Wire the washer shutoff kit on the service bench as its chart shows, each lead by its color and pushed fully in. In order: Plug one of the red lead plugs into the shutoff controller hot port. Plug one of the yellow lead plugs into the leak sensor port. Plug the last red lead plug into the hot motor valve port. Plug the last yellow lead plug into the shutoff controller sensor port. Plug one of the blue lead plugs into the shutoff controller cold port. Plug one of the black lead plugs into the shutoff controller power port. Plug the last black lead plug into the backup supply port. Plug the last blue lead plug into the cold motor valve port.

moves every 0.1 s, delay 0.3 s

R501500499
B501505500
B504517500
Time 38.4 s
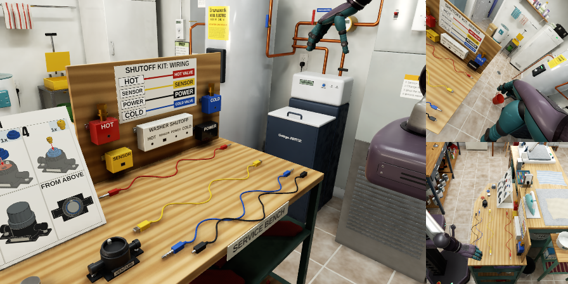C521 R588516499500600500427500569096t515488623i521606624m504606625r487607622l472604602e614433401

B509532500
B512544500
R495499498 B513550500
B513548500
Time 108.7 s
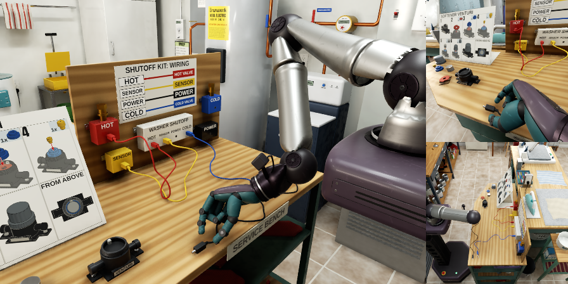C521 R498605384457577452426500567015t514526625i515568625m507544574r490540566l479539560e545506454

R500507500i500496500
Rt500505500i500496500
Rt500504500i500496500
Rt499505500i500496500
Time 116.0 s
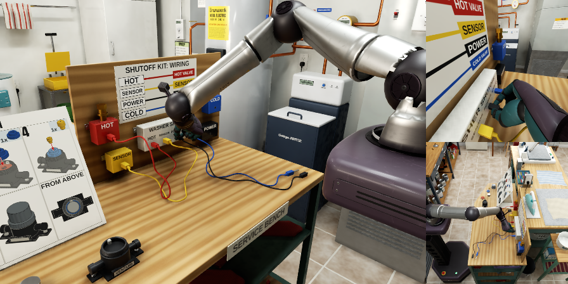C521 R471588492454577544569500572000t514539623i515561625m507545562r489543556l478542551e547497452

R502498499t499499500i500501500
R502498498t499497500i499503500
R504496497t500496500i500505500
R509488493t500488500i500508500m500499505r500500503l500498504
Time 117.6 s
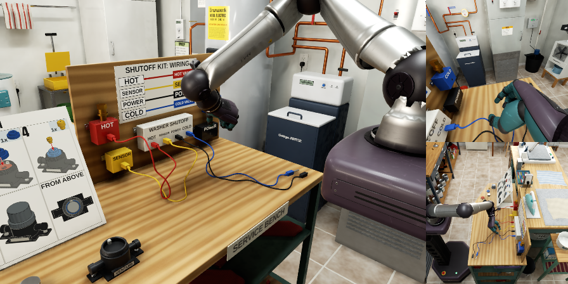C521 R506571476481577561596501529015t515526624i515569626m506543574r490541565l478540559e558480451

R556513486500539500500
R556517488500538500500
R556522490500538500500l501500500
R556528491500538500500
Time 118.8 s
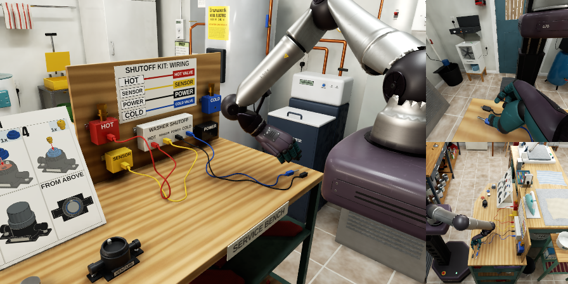C521 R562594465550577540562500422015t515526624i515568626m506543574r490540566l479539560e573491460

R502502500
hold
hold
hold
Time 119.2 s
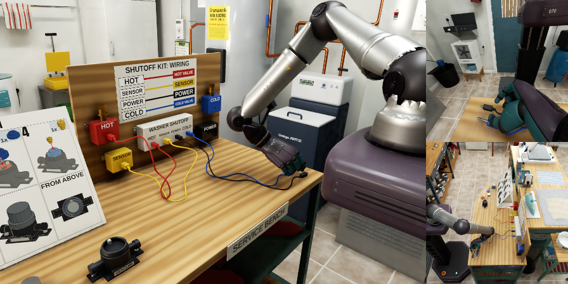C521 R565602466551577539560500420015t515526624i515568626m506543574r490540566l479539560e574496462

hold
hold
R500500499
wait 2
R507502500500499500500
R513505501500498500500
R517509501
R516513501500498500500
R512515501
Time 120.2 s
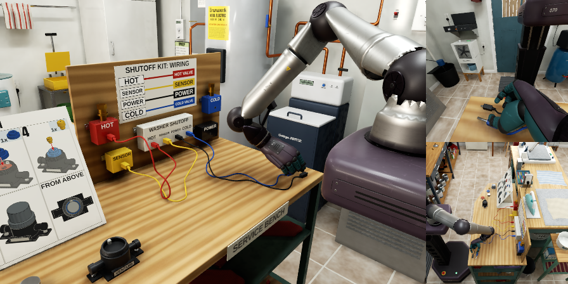C521 R566603466551577539560500420015t515526624i515568626m506543574r490540566l479539560e574497462

R507515500t500504501i500494500
R503511500
R501506500t500504500i500494500
Rt500505500i501494500
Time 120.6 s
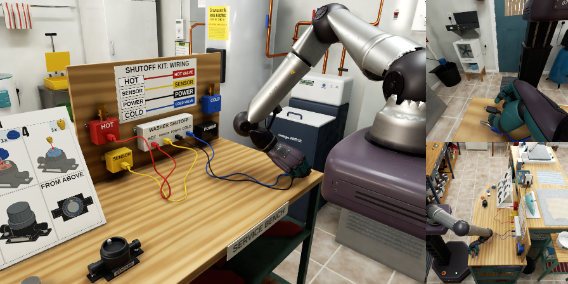C521 R571607467550577540562500421015t515526624i515568626m506543574r490540566l479539560e576499463

Rt500505500i501494500
Ri501494500
Rt499506500i500494500
Rt499505498i500495498
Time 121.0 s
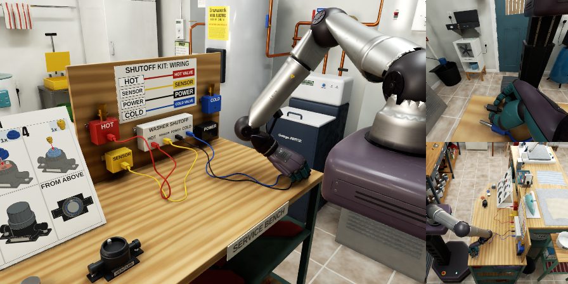C521 R571609467550577540562500422007t516531625i516561626m506543574r490540566l479539560e576500464

Rt500512496i502489495m500500498r500501498l500500498
R500495499t501518493i503483492m500500497r500500497l501500497
R499483499t500513496i502488496m500500497
R495471502500495500500t500508498i501493498m500500497r500500497l501501497
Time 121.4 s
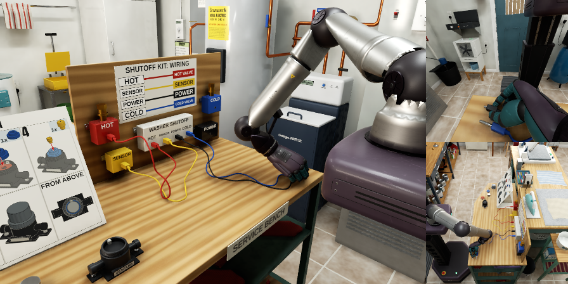C521 R571609467550577540562500422002t516533625i516558627m506543574r490540566l479539560e576500464

R489463507500487500500m500500497r500500497
R483464512500479499500m500500497l500500498
R478470515500473499500m500500497r500500497l500500498e487476489
R475478518500471500500e487482491
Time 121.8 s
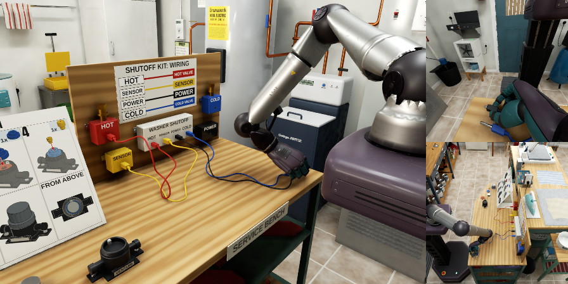C521 R571605467550577540563500422001t515534624i516557626m506543571r490540563l479539557e576497463

R473484519500469500500i501492497m500500497r500501498l500501498e487486492
R473488521500469500500m500500497r500501498l500501498
R472492521500469500500
R471494522500469500500m500501498r500501499l500501499
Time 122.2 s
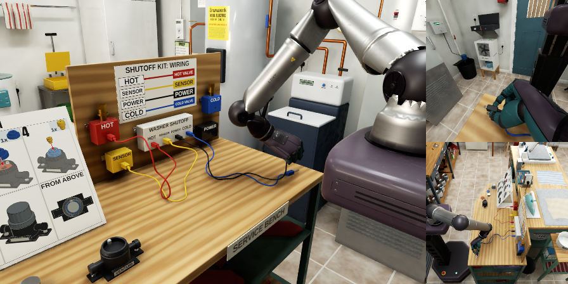C521 R564595472537577552581500442002t515534625i516557626m506544567r490540559l479540554e573488459

R470496523500469500500
R469498525500469500500
R468499526500469500500t501509497i501491497r500501499
R467500527500469500500t502511497i502490497
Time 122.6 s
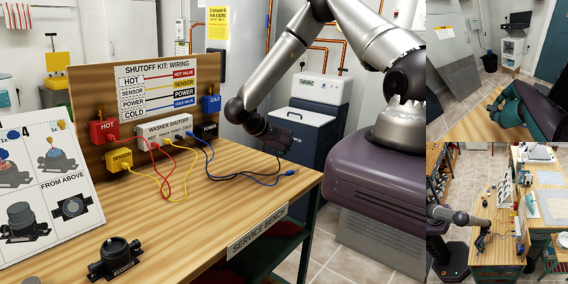C521 R553592480517577561596500474002t515534625i516557625m507544564r490541558l478541552e569484457

R466501528500468500500t502513496i502488496m500500499r500501499l500500499
R465503530500468500500t502514495i503486495e502500500
R464504532500469501500t502515495i503484494
R462505536500469501500t502517494i503482493r499501499
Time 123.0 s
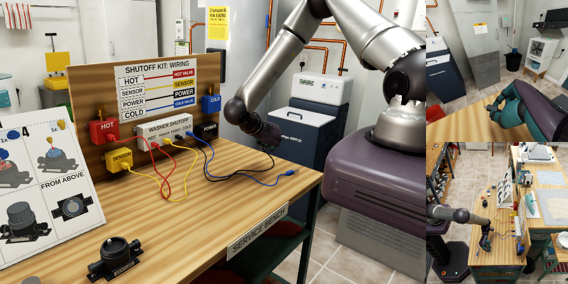C521 R542592489495577563600499509002t515534624i516557626m507545564r490542557l478541552e566482455

R458506539500469501500
R455507541500471500500
R453508542500476500500
R457507540500482500500
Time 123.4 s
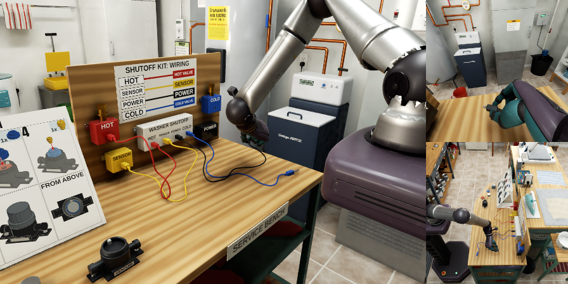C521 R529593499473577557590500543001t516535624i518557626m507545563r490543556l478541551e567482455

R463506534
R474504525
R484502515
R493500508t503514495i501485494
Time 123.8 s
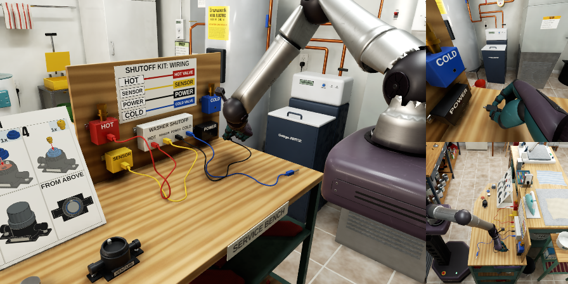C521 R513596512458578547574500567001t516535624i518557626m507545563r489543556l478541551e565486457

Rt502509497i499490496
Rt502507498i499492497
hold
Rr500500501l501500501
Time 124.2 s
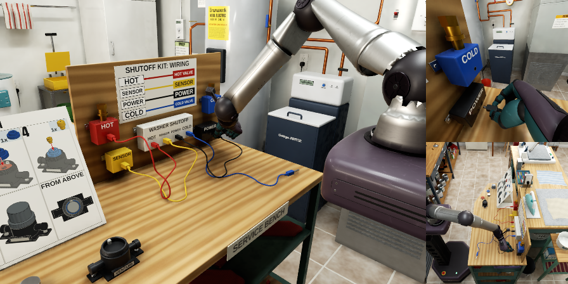C521 R505597519456578545571500570001t516535624i517557626m507545563r489543556l478541551e562491457

hold
hold
R499500502501497501500
R496500505501495501500
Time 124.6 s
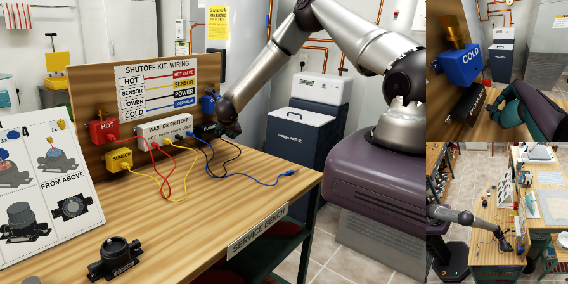C521 R505597519456578545571500570002t517534624i516557625m507545563r490543556l478541551e562491457

R495500507
R495500507e501506503
R496500504
R498499502
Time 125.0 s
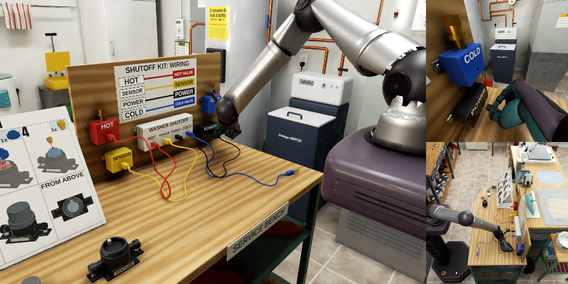C521 R504597520454577544569500572002t517534624i516557625m507545563r490543557l478541552e562491457

hold
R499499501t501510497i501490497
Rt502511496i502489496r500500499
Rt502513496i502487495l500500499
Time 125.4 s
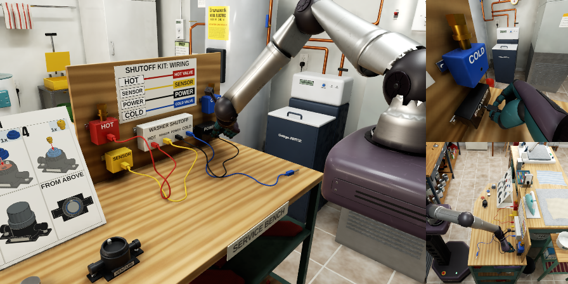C521 R503597522453577544568500573002t516534624i516557625m507545563r490543557l478541552e563492458

Rt503514495i503485494
Rt503516495i503484494
Rt504524490i505476489
Rt504528488i505472486
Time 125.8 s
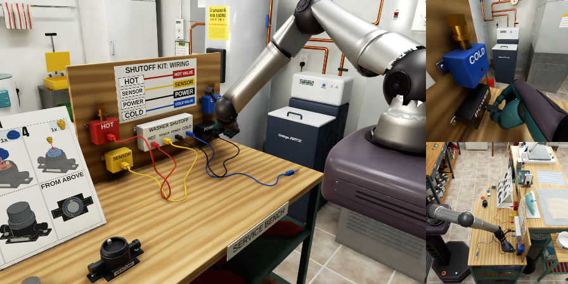C521 R503597522453577544568500573001t515534624i516557625m507545563r490543556l478541551e563492458

hold
R499499500
R497499500t505528488
R495500500
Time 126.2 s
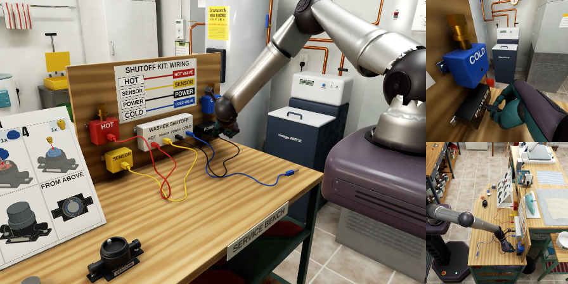C521 R503597522453577544568500573000t515535624i516557625m507545563r490543556l478541551e563492458

R493500500
R490500501
R489499502
R488499504
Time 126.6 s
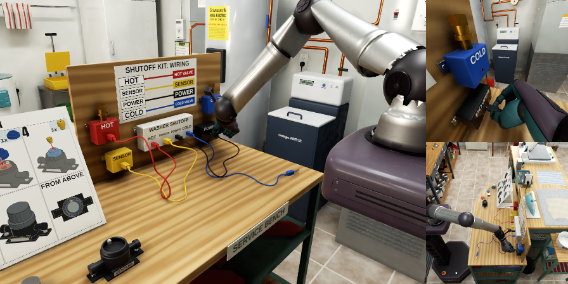C521 R503597522454577544568500573000t515536624i516557625m507545563r490543556l478541551e562492458

R489499504
hold
hold
hold
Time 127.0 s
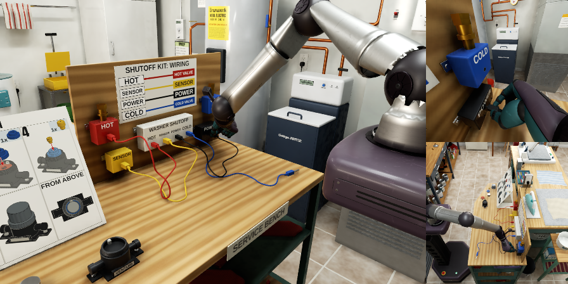C521 R501597523454577544569500572000t515536624i516557625m507545563r490543556l478541551e561493458

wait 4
R498499499
R503499498
R503499498
R503499498t504520492i504478490
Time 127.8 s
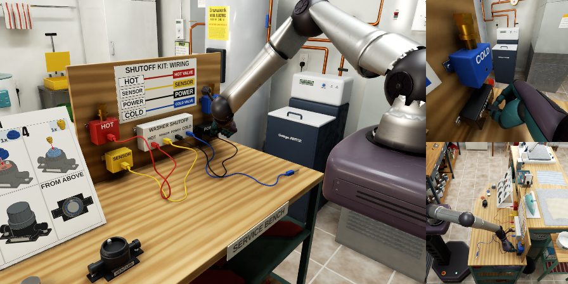C521 R501597523454577544569500573000t515536624i516558625m507545563r490543556l478541551e561494458

R502499498500500500500t501507498i501492498
R502498498t499499500i499501500
Rt499497500i499503500
R503497496t499496499i499505499
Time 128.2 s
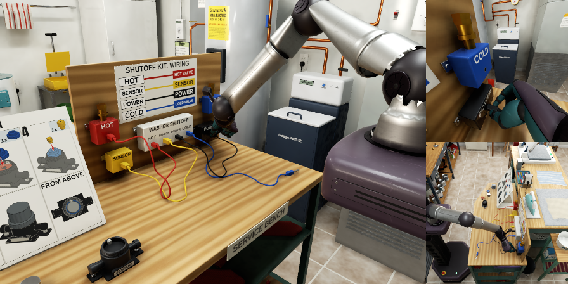C521 R502597523454577544568500573001t516536624i517558626m507545563r490543556l478541551e562493458

R509492491t499491500i499510499m500499505r500498504l501499504
R515485484500502500500t499493500i499508500m500499504r500499504l500499503
R525480472500509500500m500499508r500498507l501498505
R531478462500517500500l500499503
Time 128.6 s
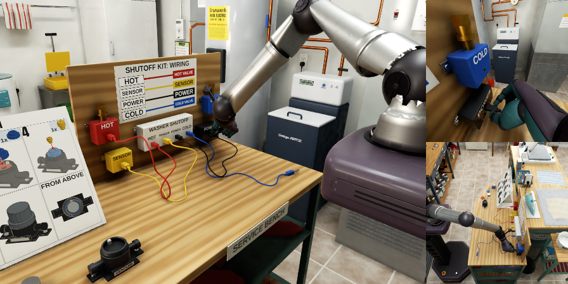C521 R502597522454577544568500573006t515532624i516562625m507545563r490543556l478541551e562492458

R534481456500525500500i500499500m500501504r500499505
R533485454500530500500m500500502r500500502l500500502e494488492
R532489456500534500500m500500502r500500502e491496495
R530492458500535500500l501500502
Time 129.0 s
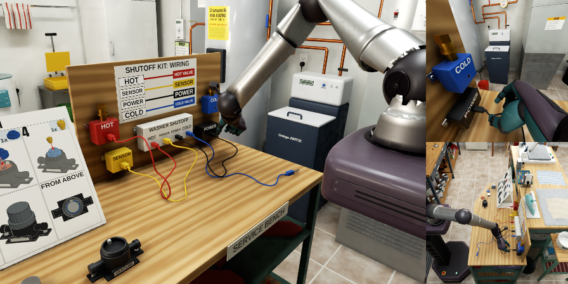C521 R510591514459577549576500564015t515526624i515569626m507543571r490540563l478539556e564485456

R529495460500535499500m499500502
R527498461500535499500l501500502
R527500462500535499500
R526501464500536500500
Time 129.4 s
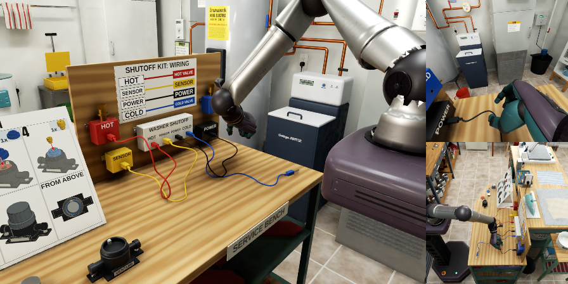C521 R522587500479577561595500532015t515525624i515568625m507543573r490540566l478539558e562482453

R526503465500536500500
R526504467500536500500
R525507468500535500500
R525509469500535500500
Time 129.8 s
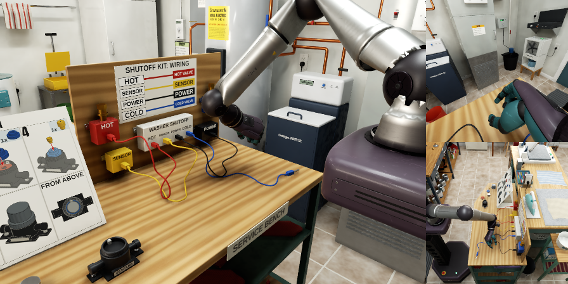C521 R532587487507576564599500488015t515525624i515568625m506543574r490540566l479539560e559484453

R525511470500535500500e509519511
R526514472499535500500
R527518475499534500500
R527523479500531500500
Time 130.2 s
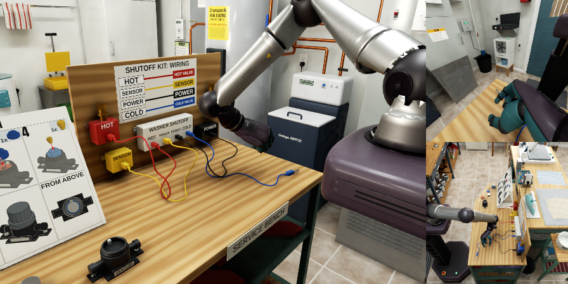C521 R540589478529576558589500455015t515525624i515568625m506543574r490540566l479539560e559487455

R524526486500522500500
R519527492500512500500
R513521497
R507512499
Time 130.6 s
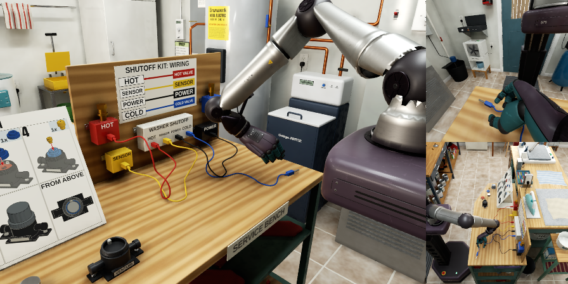C521 R551597469549576542565500424015t515525624i515568625m506543574r490540566l479539560e565496460

R503505499
hold
R501500499500500500500
hold
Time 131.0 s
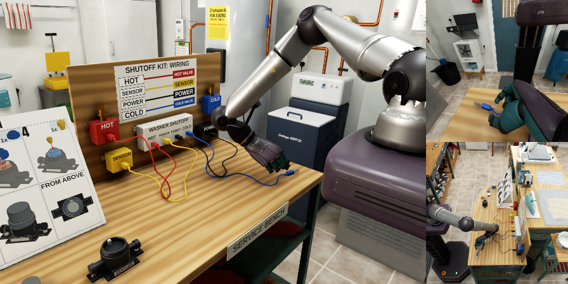C521 R554602468551576540561500421015t515525624i515568625m506543574r490540566l479539560e566499461

hold
R509503502500502500500
R516506504500503500500
R521510505500503500500
R519513505500503500500
R514515503
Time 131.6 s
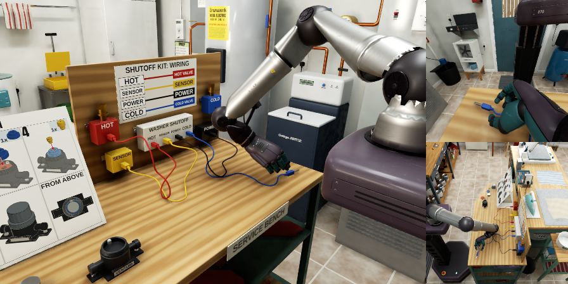C521 R554603468551576539561500421015t515525624i515568625m506543574r490540566l479539560e566499461

R508515501t500504501i500495500
R504511500
Rt500504500i500494500
Rt500506500i500494500
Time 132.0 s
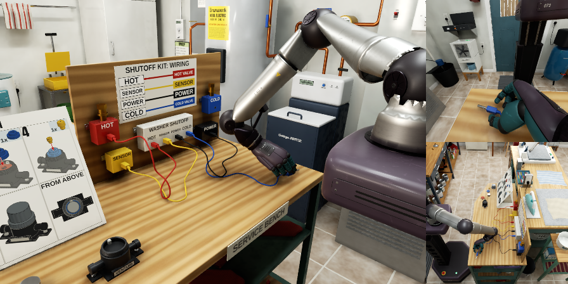C521 R561607470552576537558500419015t515526624i515568625m506543574r490540566l479539560e569502463

Ri501494500
Rt500505500i501494500
Rt499506500i501494500
Rt499503499i500498499
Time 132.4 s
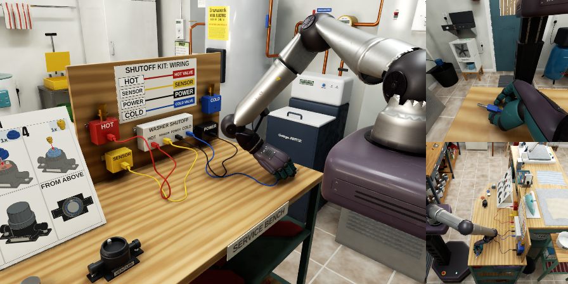C521 R561609470553576538558500419008t516530625i515562626m506543574r490540566l479539560e569503463

Rt499509497i501492497m500500499r500500499l500500499
R501495500t500515494i502486494m501500497r500500497l500500497
R500483500t500519493i503483493
R498469503500496500500t501515495i503485494m500500497r500500497l501500497
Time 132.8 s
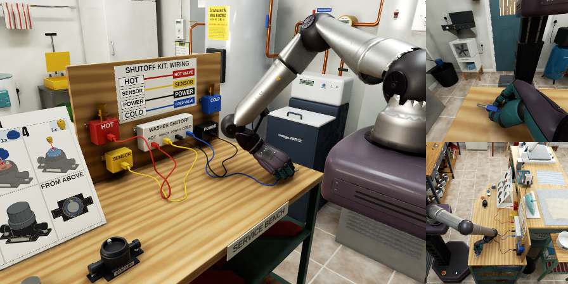C521 R561609470553576538558500419003t516533626i516558626m506543574r490540566l479539560e569503463

R494458507500488500500t501509498i502491497m500500497r500500497l501501498
R491455511500479500500t501507498i501492497m500500497l501501498
R487458514499473500500t501508498m500500497r500500497l500500498e498465487
R485464516500470500500m500500497l500500498e497469487
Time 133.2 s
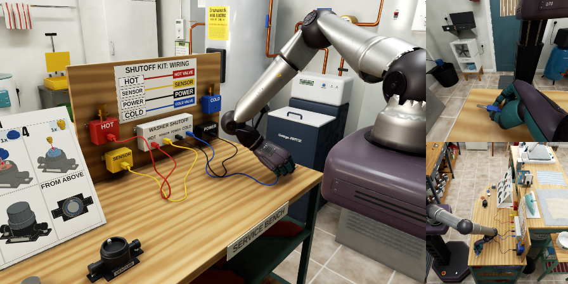C521 R561605471552576538559500419001t515534624i516557625m507543571r490540563l479539557e570500462

R484470518500469500500i501493498m500500497r500501497l500500498e497473488
R483474519500469500500m500500497l500501498e498475488
R482477521500468500500
R482479521500468500500
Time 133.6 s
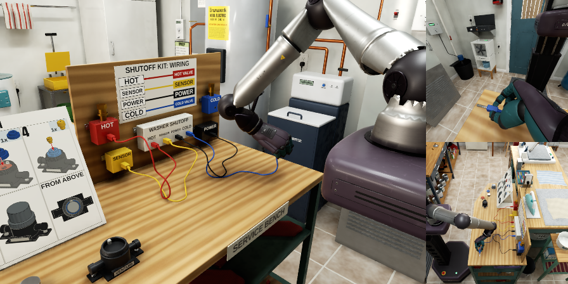C521 R557591475540577550578500438002t515533625i516557625m506544568r490540560l479540554e569488458

R482480522500468500500i501492497m500501499r500501499l500501499
R481482523500469500500
R481483525500469500500m500501499r500501499
R480484526500469500500t501509497i501491497r500501499
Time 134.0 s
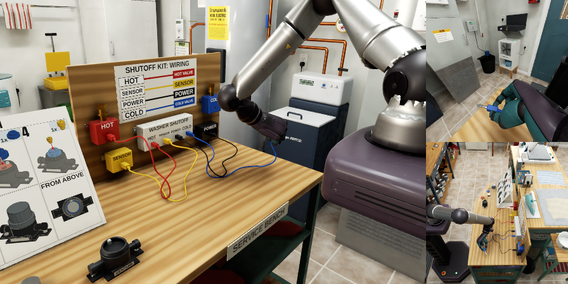C521 R550584483519577561595500469002t515534625i516557626m507544565r490541558l478541552e569480454

R478485527500468500500t502511497i502489497m500500499
R477486528500468500500t502512496i502488496
R476488529500468500500t502514496i503486495
R474489531500469500500t502516495i503484494e517492497
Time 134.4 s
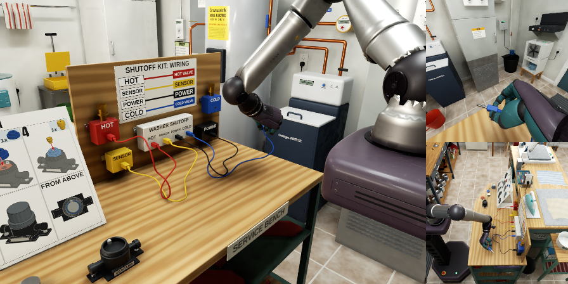C521 R542578491497577563600500505002t515534624i516557625m507545564r490542557l478542551e571473451

R471490534500469500500t502517494i503483493
R467491538500470500500
R462493542501472501500r499501499
R462495541501479501500
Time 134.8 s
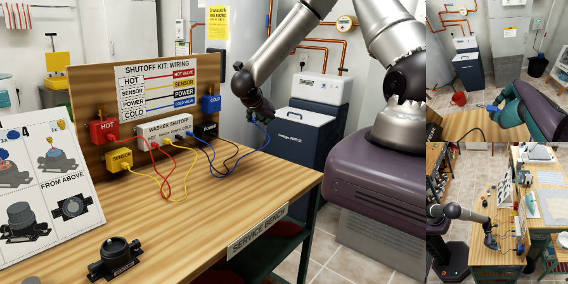C521 R533574501475578558592500540001t516534624i517557626m507545563r490542556l478542551e576468448

R466498536500487501500
R475500526
R485500516
R492500507
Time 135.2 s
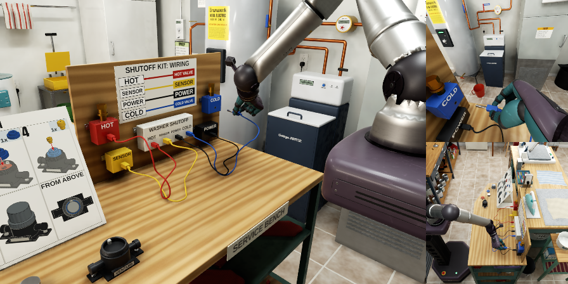C521 R521572514458578547575500566001t516535624i518557626m507545563r490543556l478542551e579469450

Rt502511496i500488495
Rt502507498i499492497
hold
Ri501493498r500500501
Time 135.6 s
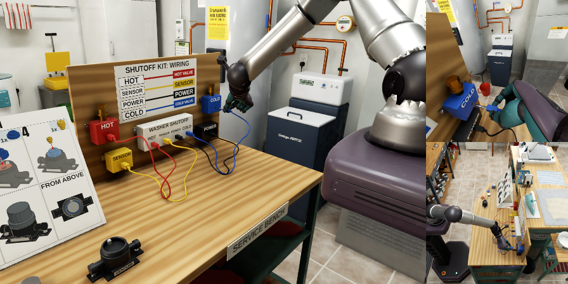C521 R514572521456578545571500570001t516535624i518557626m507545563r489543556l478542551e576473452

hold
hold
R499499501
R497500503500500499500
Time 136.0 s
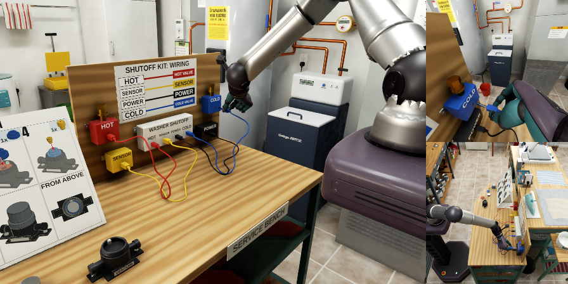C521 R513572521456578545571500570002t517533624i516557625m507545563r490543556l478542551e576473452

R495500505
R494500506
R493499506500499500500
R493498507500497500500
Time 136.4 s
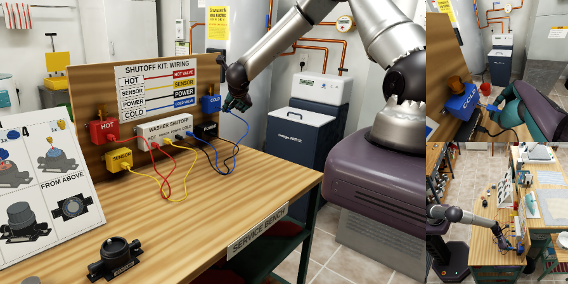C521 R513572521456578545571500570002t517534624i516557626m507545563r490543557l478542551e576473452

R493498507500496500500
Rt501509497i501490496
Rt501508498i501490497
hold
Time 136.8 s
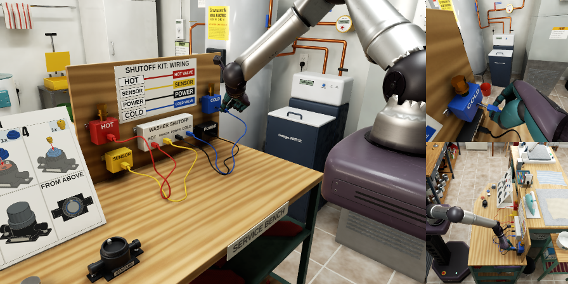C521 R511572523456578544571500571002t516534624i516558626m507545563r490543557l478542551e575474452

R499499501t502510497i502489496r500500499
Rt502512496i502488495
Rt502514496i502486495
Rt503516495i503485494
